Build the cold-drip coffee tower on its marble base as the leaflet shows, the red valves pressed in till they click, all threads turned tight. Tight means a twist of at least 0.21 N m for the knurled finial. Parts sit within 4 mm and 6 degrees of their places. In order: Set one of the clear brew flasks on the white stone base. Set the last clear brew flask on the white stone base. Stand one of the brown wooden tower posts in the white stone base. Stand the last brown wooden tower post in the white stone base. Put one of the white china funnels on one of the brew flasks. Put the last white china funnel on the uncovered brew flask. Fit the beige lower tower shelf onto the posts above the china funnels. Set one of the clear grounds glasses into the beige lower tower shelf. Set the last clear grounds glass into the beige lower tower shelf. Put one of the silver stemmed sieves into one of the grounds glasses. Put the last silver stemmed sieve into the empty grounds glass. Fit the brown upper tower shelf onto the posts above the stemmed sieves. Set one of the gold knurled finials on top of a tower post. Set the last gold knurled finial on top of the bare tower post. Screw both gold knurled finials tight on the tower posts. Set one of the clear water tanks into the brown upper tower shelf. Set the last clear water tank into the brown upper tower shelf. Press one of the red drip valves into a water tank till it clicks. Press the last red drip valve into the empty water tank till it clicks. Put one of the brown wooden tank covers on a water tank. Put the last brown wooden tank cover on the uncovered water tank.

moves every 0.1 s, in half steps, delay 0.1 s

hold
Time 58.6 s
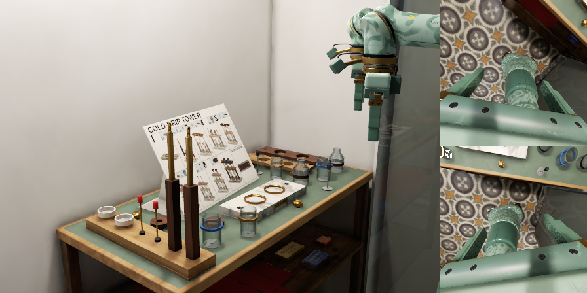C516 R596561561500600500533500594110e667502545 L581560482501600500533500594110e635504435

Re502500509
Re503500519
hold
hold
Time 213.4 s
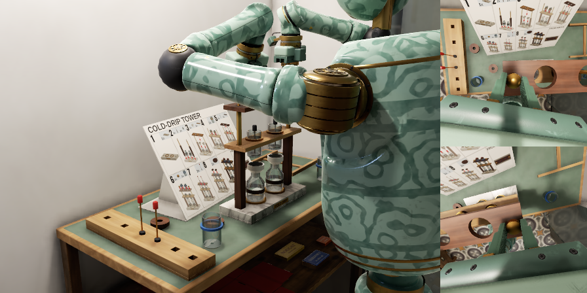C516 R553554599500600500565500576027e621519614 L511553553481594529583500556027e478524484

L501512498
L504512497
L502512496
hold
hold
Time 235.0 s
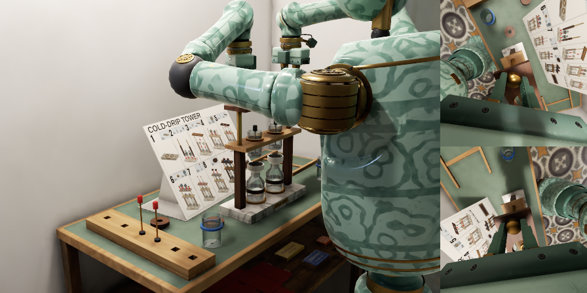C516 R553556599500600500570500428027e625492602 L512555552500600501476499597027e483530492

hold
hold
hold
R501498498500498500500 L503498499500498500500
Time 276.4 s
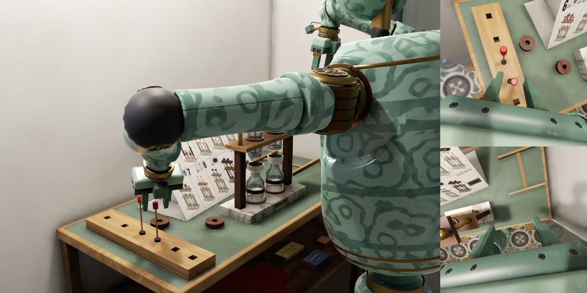C516 R583549632487598511565500576071e655523608 L459611504484586548595500532040e475535411

hold
hold
L500498500500500500460
hold
hold
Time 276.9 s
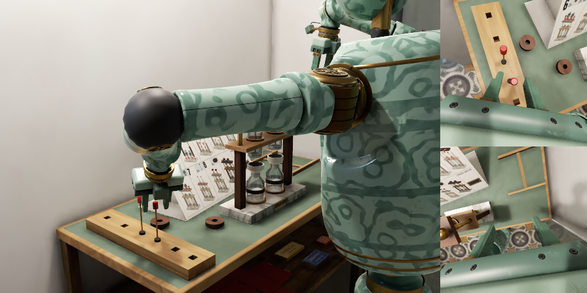C516 R583549632487598511565500576071e655523608 L459612504484586548595500532028e475535411

hold
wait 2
L502490501
L503478499
L501464498
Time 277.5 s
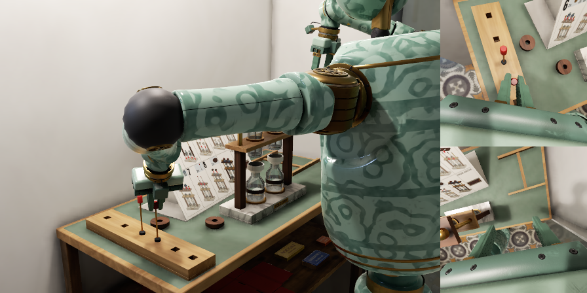C516 R583549632487598511565500576071e655523608 L459611504484586548595500532012e475535411

L501454498
L507438499
L512422506
L522412523
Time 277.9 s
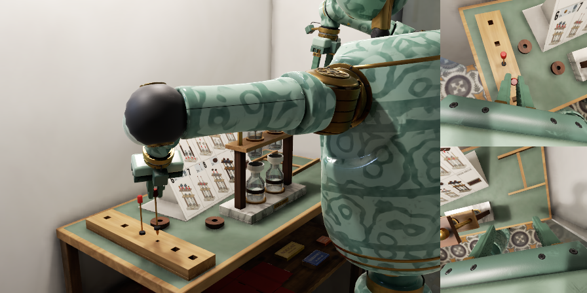C516 R583549632487598511565500576071e655523608 L459601504484586548595500532012e476533409

L530408538e489458526
L536412553500500500500
L537418562
L539426568
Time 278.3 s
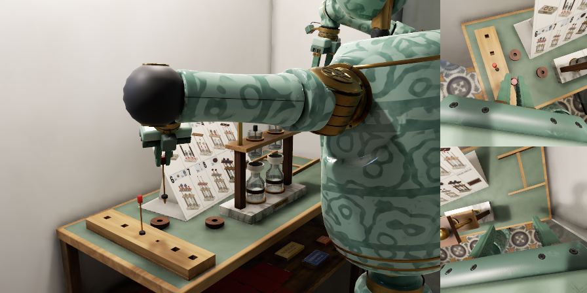C516 R583549632487598511565500576071e655523608 L465583511483586547595500532012e475525413

L541430573503500499500
L542436579
L543438581
L543440581502500501500e506442584
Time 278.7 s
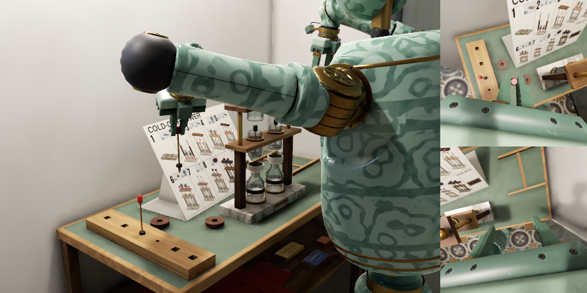C516 R583549632487598511565500576071e655523608 L473568526483586548594500533012e472514428

L544440580
L545440578
L548440577
L551440576503500499500
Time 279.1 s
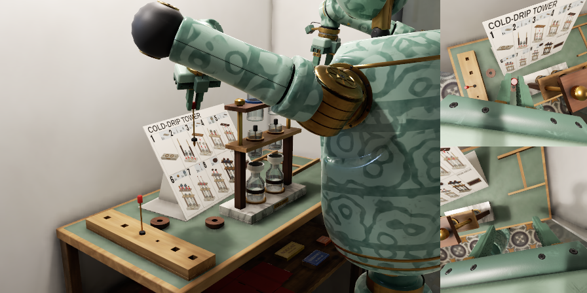C516 R583549632487598511565500576071e655523608 L482556543483586548594500533012e474503446

L553442575
L555440572
L559440569
L561440565
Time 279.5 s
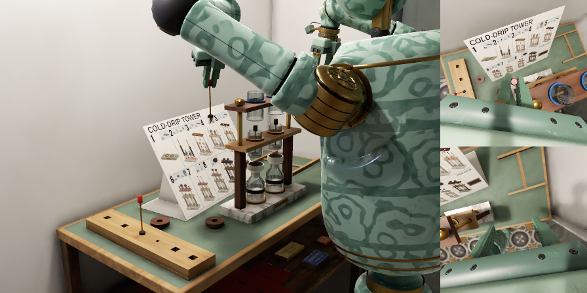C516 R583549632487598511565500576071e655523608 L493544560483586548594500533012e481494463

L564440563
L569442558e562466559
L573442554
L578442550
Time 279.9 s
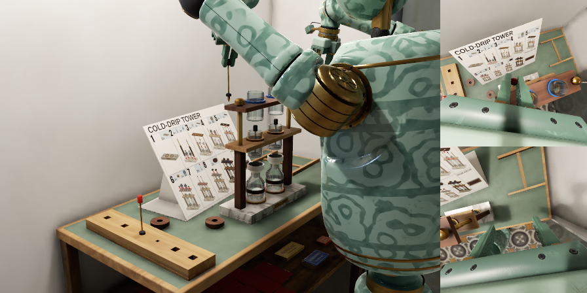C516 R583549632487598511565500576071e655523608 L509530574483586548594500533012e497486480

L583444544
L583452535
L583458527500500500500
L585472522
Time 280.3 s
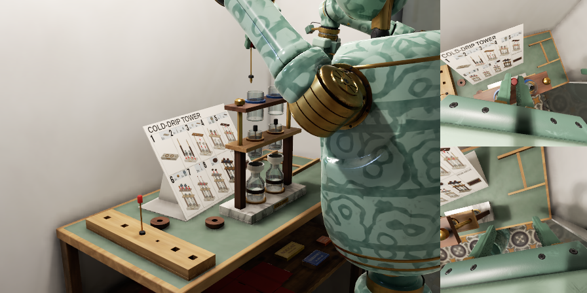C516 R583549632487598511565500576071e655523608 L524520583483586548594500533012e508482488

L583488518
L559524508
L530554498498502499500e503502504
L509570496499502497500
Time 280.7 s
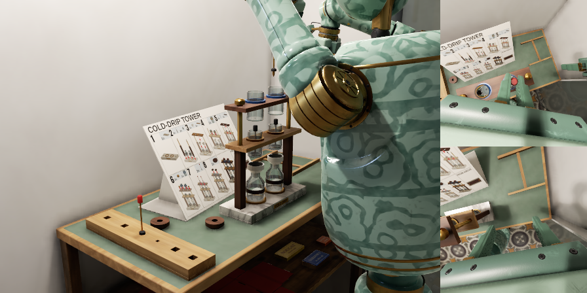C516 R583549632487598511565500576071e655523608 L540519586482586548594501533012e519481494

L501568498
L501566498
L501562498
L501548498
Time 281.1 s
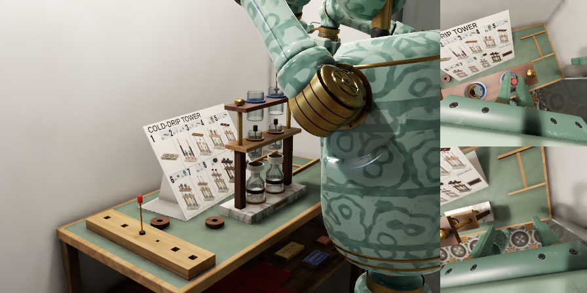C516 R583549632487598511565500576071e655523608 L541533586484586548594500533012e516483495

L501532498
L501514498
hold
hold
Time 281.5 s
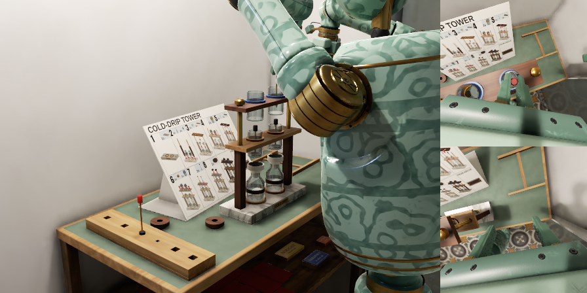C516 R583549632487598511565500576071e655523608 L541541586484586548594500533012e514485496

hold
hold
hold
L502498496
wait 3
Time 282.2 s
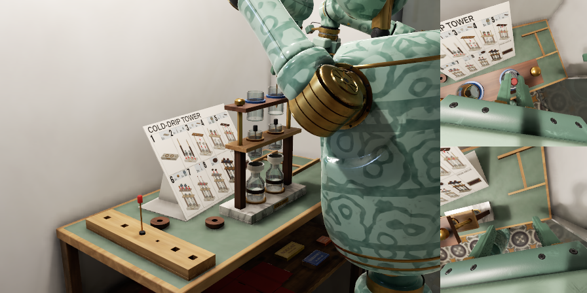C516 R583549632487598511565500576071e655523608 L541541586484586548594500533012e514485496

L496502503
L495506504
L498512504
L499516502
L500516500
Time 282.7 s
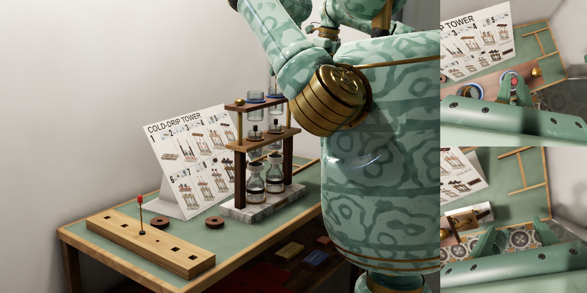C516 R583549632487598511565500576071e655523608 L541542586484586548594500533012e514486497

L501512498
L501510498
L501510498
L501508498
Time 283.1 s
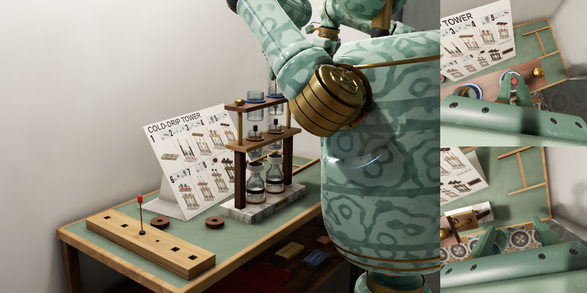C516 R583549632487598511565500576071e655523608 L541545586484586548594500533012e514487498

L500506500
L500504500
hold
hold
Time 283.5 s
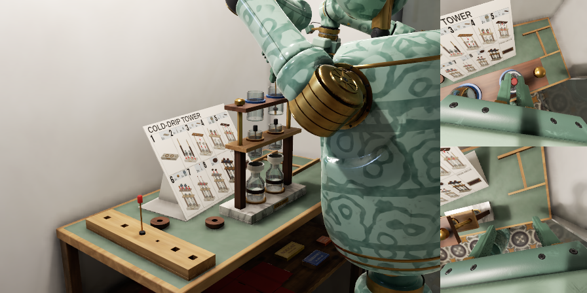C516 R583549632487598511565500576071e655523608 L541547587484586548594500533012e513487498

hold
L501502498
L501506498
L501512498
L501514498
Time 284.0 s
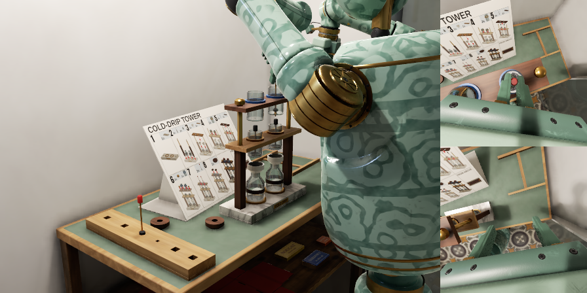C516 R583549632487598511565500576071e655523608 L541548586484586548594500533012e513487498

L500514500
L500522500
L500526500
L499528502
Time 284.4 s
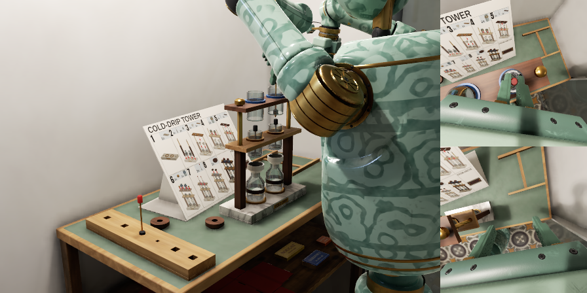C516 R583549631487598511565500576071e655523608 L541548586483586549594500533012e513488498

L499528502
R499500502
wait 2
L499518502
L499508502
L499500502
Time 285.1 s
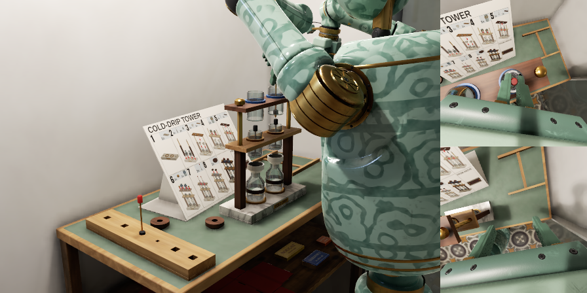C516 R583549631487598511565500576071e655523608 L541548586483586549594500533012e513488498

L498490499
hold
L499492497
hold
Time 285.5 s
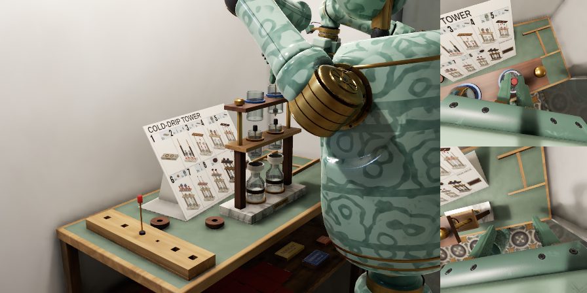C516 R583549632487598511565500576071e655523608 L541547586484586548595499533012e513488498

hold
L501502498
L501506498
L501508498
L500508500
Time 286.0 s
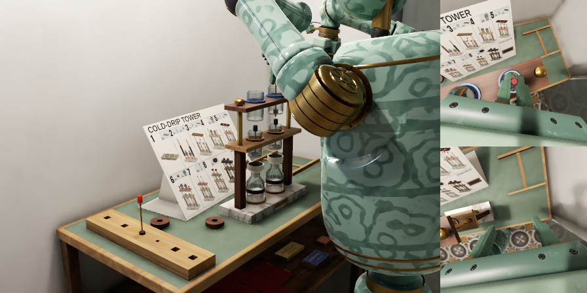C516 R583549632487598511565500576071e655523608 L541548586484586548594500533012e513488498

hold
hold
L500504500498500499517
hold
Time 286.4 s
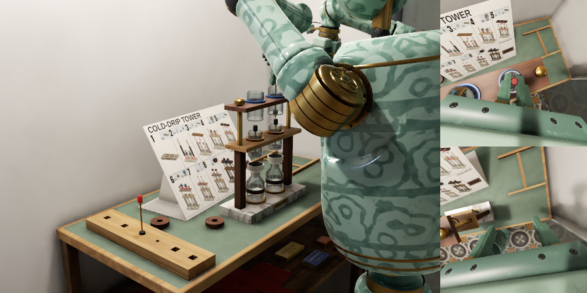C516 R583549631487598511565500576071e655523608 L541548586483586548594500533012e513488498

hold
hold
L501492498
L501482498
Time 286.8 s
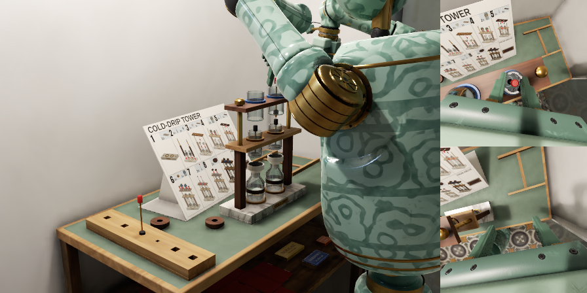C516 R583549632487598511565500576071e655523608 L541549587484587547595500533029e513488499

L499460497e508482489
L497436496
L481426485502500501500
L455436465
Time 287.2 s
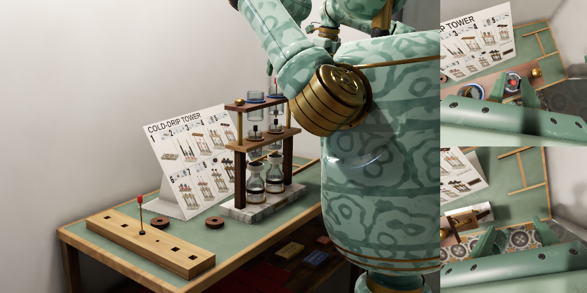C516 R583549632487598511565500576071e655523608 L540539586484586548595500533029e514485497

L429458445502500501512
L418492432
L414518430
L416532431
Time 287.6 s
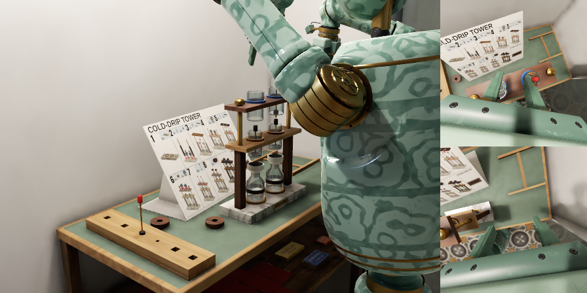C516 R583549631487598511565500576071e655523608 L523534573483586549595500532041e500482481

L416540431
L419546431500498500500e440524426
L421550432e446528427
L422552434
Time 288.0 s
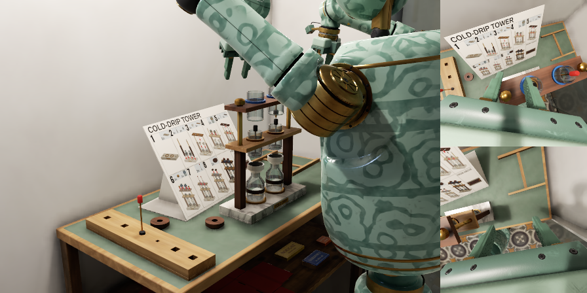C516 R583549632487598511565500576071e655523608 L506543559483585549594500533041e487488465

L422554437
L425558436
L427562437
L428564440
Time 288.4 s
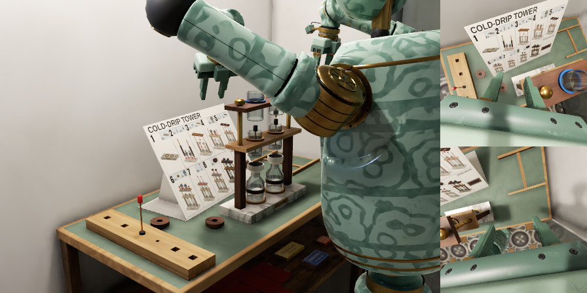C516 R583549632487598511565500576071e655523608 L492553547483585549594499533041e479495453

L429566441
L431568442
L431570442
L432570444497500501500
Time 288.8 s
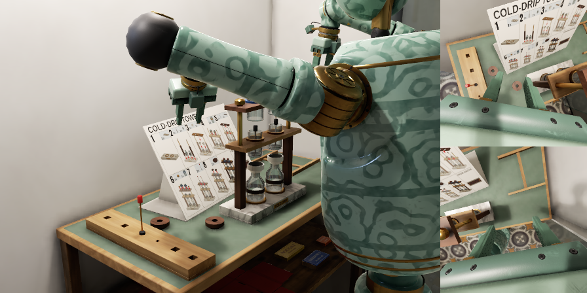C516 R583549632487598511565500576071e655523608 L477567535484586549594499533041e472508439

L434572445e496548444
L436574446e499546450
L436576446e503546454
L436578446
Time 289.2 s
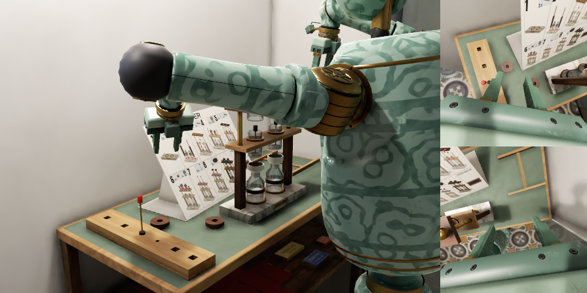C516 R583549632487598511565500576071e655523608 L463583524484586548595499532041e471520427

L441574449499498502500
L446568456
L460554468
L474538480
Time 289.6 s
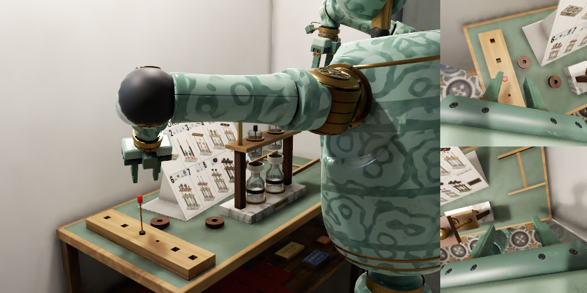C516 R583549632487598511565500576071e655523608 L450598514483586548594500533041e472528419

L489520490
L497506496
hold
L500498500
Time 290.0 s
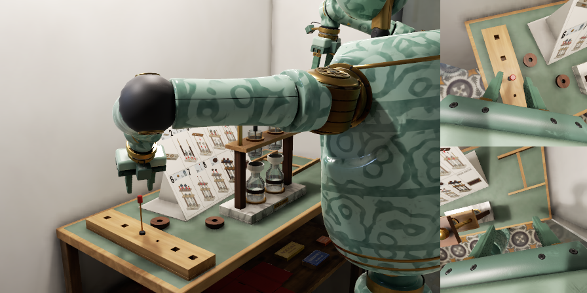C516 R583549632487598511565500576071e655523608 L448602512483586548594500533041e472531418

hold
hold
hold
L501498503
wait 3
